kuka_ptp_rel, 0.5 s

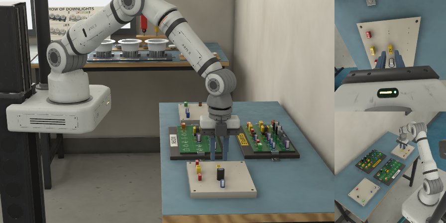R joints 31 53 79 0 49 -130, 612 -330 70, -1 0 -100, 99 16 -1, 24. Torso joints 546. Base. Camera 670 -1866 680, -13 95 -29, 99 13 -1

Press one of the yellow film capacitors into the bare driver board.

PTP_REL {A1 0.01, A2 1.79, A3 -0.24, A4 -0.02, A5 -1.55, A6 0.01}
